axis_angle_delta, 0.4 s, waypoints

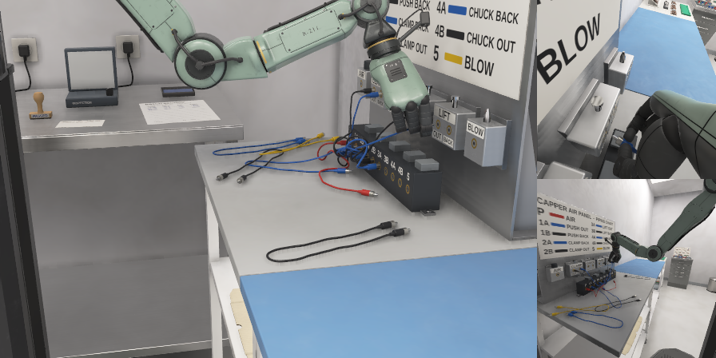R 738 -142 153, 36 25 -90, -6 -95 -29, 0, tips 24 42 129, 25 65 131, 8 54 75, -14 52 68. Base. Camera 219 -1326 477, 17 93 -32, 98 -18 -1

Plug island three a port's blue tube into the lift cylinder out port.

position: 0.1 -0.1 0.3; rotation: 0.04 0.65 0.76 11.0; thumb: 0.2 2.2 -1.2; index: 0.4 -2.0 -1.4; middle: 0.0 0.0 0.0; ring: 0.0 0.0 0.0
base: 0.0 0.0 0.0
